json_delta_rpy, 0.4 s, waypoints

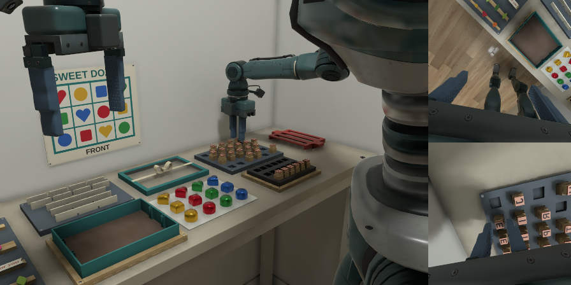R 402 -565 47, 0 0 -100, -87 49 0, 27. L 383 162 295, 0 0 -100, 0 -100 0, 110. Base. Camera 91 515 398, 32 -89 -32, -94 -34 -1

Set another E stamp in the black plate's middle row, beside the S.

{"right": {"position": {"x": 0.0, "y": 0.1, "z": -17.4}, "rotation": {"roll": 0.2, "pitch": 0.2, "yaw": -0.1}}, "left": {"position": {"x": 0.1, "y": 0.0, "z": 0.0}}, "base": {"forward": -0.5, "left": -0.2, "turn_left": 0.0}}
